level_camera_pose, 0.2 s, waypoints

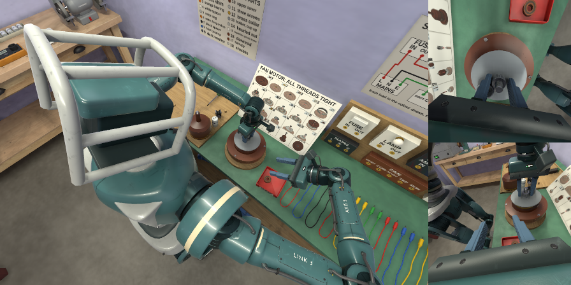R 216 716 322, -74 50 44, 52 0 86, 55. L 132 790 504, 0 100 0, -71 0 -71, 35. Base. Camera 928, -3 85 52, 100 3 0
R554679330426550544552500586055 L533697376500600500429500429035 B500500500

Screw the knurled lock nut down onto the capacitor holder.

L533698376500600500469500405035 B499500500
